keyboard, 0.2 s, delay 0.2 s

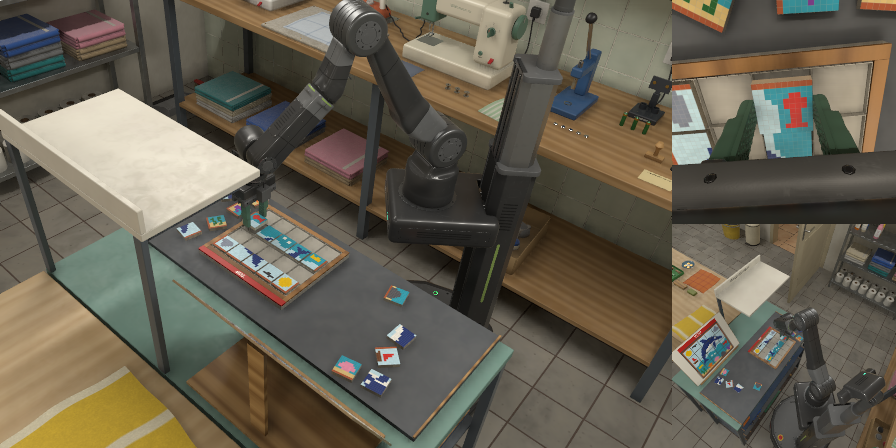R -150 1021 1262, 0 100 0, 65 0 76, 47. Base. Camera 1081, 4 63 77, 100 -6 0

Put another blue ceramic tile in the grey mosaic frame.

> f8 x10
